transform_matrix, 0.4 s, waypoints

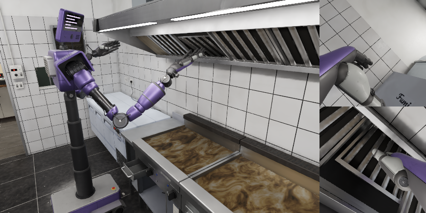R 812 -718 1814, 13 0 99, 99 0 -13, 52, tips 98 181 131, 47 251 169, 8 269 178, -31 254 170, -69 211 155. L 657 431 1794, 62 -77 15, -70 -63 -34, 168, tips 26 19 216, 37 -182 218, 7 -183 219, -22 -184 213, -49 -181 180. Camera -252 -1957 1845, 51 80 -32, 84 -55 -3
right matrix: -0.002 0.992 0.129 0.812 -1.000 -0.002 0.003 -0.718 0.003 -0.129 0.992 1.814; gripper: 0.052; thumb: 0.098 0.181 0.131; index: 0.047 0.251 0.169; middle: 0.008 0.269 0.178; ring: -0.031 0.254 0.170; little: -0.069 0.211 0.155
left matrix: -0.355 -0.702 0.617 0.657 -0.099 -0.628 -0.772 0.431 0.930 -0.335 0.153 1.794; gripper: 0.168; thumb: 0.026 0.019 0.216; index: 0.037 -0.182 0.218; middle: 0.007 -0.183 0.219; ring: -0.022 -0.184 0.213; little: -0.049 -0.181 0.180

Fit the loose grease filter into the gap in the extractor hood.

right matrix: -0.002 0.986 0.167 0.818 -1.000 -0.003 0.002 -0.715 0.002 -0.167 0.986 1.842; gripper: 0.051; thumb: 0.097 0.182 0.130; index: 0.046 0.251 0.169; ring: -0.031 0.253 0.170; little: -0.070 0.215 0.149
left matrix: -0.358 -0.702 0.615 0.657 -0.098 -0.627 -0.773 0.430 0.929 -0.336 0.156 1.794
